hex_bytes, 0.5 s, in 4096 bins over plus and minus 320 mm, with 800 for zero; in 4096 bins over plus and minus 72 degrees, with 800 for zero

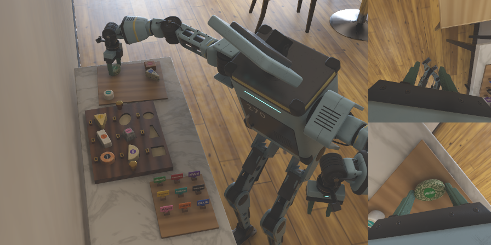R -328 1408 1912, 0 100 0, 34 0 94, 76. L 450 1259 939, 0 100 0, -99 0 16, 48. Base. Camera 1441, 1 68 73, 100 -1 0

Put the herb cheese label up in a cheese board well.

74E6F46478048007C565D800800800800800800907800800800
